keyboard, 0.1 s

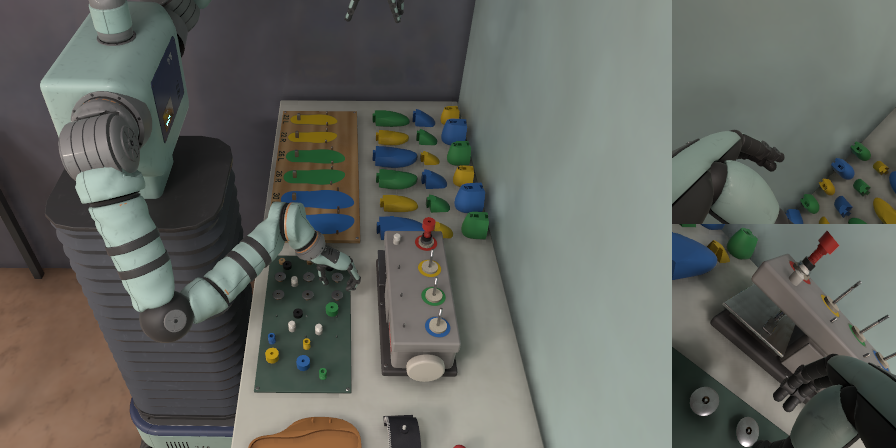R 4 973 820, 0 100 -1, 98 -1 -18, 38, tips 13 14 104, 20 64 105, 5 65 105. L 75 526 1140, 0 100 0, -100 0 1, 81, tips 13 10 103, 18 -89 104, 3 -90 105. Base. Camera 1873, 0 70 72, 100 0 0

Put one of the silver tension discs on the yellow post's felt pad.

R> a1 f2 index 0 1 0
